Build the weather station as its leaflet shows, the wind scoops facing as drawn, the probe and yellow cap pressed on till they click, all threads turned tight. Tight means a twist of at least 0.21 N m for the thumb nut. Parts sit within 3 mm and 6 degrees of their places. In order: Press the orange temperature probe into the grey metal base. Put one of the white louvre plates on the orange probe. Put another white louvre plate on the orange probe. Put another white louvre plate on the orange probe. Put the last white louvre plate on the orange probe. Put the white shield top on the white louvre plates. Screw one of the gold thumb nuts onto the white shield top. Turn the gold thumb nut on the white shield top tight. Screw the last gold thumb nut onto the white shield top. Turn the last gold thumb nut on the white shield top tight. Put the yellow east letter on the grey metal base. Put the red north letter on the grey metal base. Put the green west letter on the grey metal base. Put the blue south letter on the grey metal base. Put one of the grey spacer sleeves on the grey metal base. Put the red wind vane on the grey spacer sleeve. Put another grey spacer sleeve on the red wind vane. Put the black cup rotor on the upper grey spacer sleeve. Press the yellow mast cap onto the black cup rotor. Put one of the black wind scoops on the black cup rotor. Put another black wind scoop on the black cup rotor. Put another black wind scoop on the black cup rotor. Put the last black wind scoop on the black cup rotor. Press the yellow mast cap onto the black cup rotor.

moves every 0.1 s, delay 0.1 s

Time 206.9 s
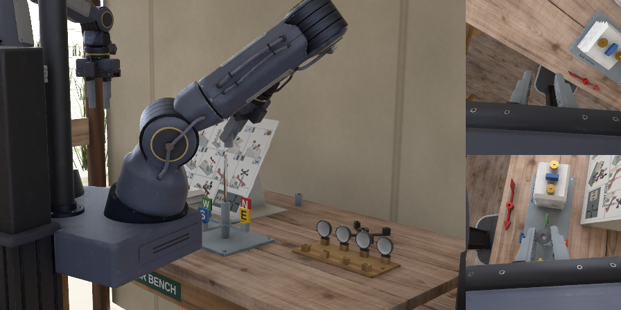C511 R496570660451581533555500583021e538501567 L411558711500600500594500465034e371471648

R498505497
hold
hold
R499503500
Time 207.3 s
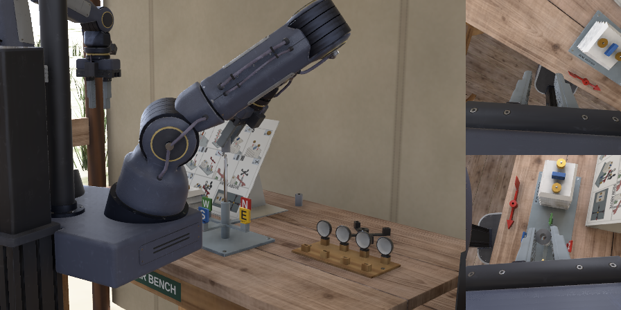C511 R495573659450581531553500585021e539503567 L411558711500600500594500465034e371471648

R499507500
R499514499
R500520499
R500529499
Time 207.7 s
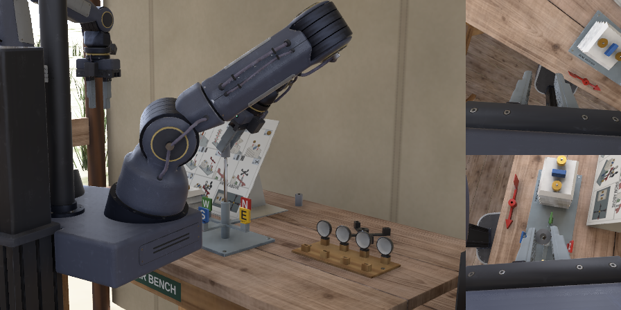C511 R495577660450581531553500585021e540504568 L411558711500600500594500465034e371471648

R500536499500500499500
R500538499
R500537498
R500536498
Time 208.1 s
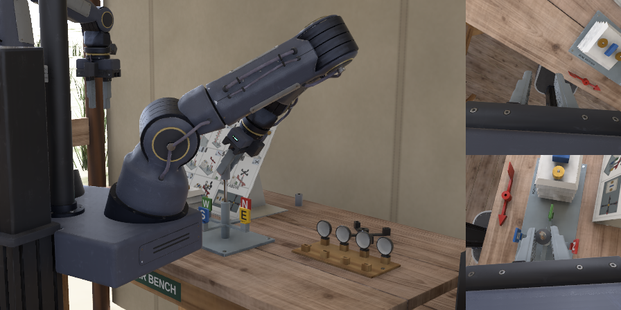C511 R495591660450581531553500585021e544510572 L411558711500600500594500465034e371471648

R500533498
R500523499
R500514499
hold
